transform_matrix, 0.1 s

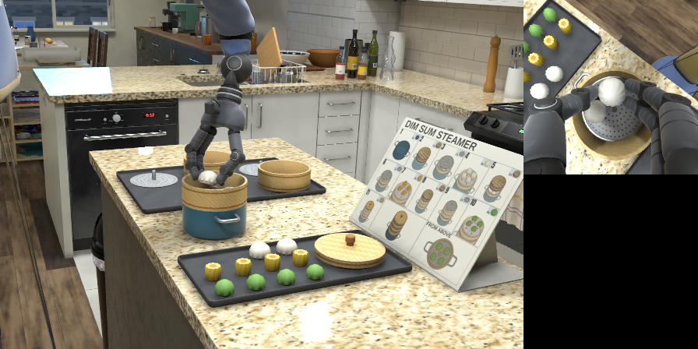R 653 -297 149, -27 -35 -90, -75 66 -4, 38, tips 0 -30 176, 15 30 178, -15 30 178. Base. Camera 501 -1705 583, 18 94 -29, 98 -18 3
matrix: -0.607 -0.748 -0.267 0.653 -0.662 0.662 -0.351 -0.297 0.439 -0.037 -0.898 0.149; gripper: 0.038; thumb: 0.000 -0.030 0.176; index: 0.015 0.030 0.178; middle: -0.015 0.030 0.178
base: 0.000 0.000 0.000

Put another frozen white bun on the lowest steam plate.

matrix: -0.607 -0.748 -0.268 0.653 -0.662 0.662 -0.351 -0.297 0.440 -0.036 -0.897 0.146; gripper: 0.024; thumb: 0.000 -0.026 0.175; index: 0.015 0.028 0.177; middle: -0.015 0.027 0.177
